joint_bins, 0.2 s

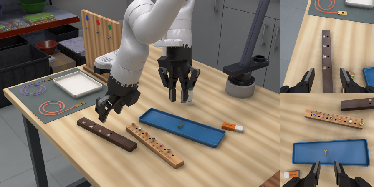R joints 50 26 -7 126 21 6 -54, 310 39 100, 20 32 -93, 40 -89 -22, 30. L joints 15 40 -15 100 -20 25 65, 524 14 96, 12 -39 -91, -95 -30 0, 53. Camera 867 750 592, -45 -75 -48, -86 52 -1

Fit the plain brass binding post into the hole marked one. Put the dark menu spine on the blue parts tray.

142 132 139 130 127 120 122 89 130 131 129 129 126 122 125 159
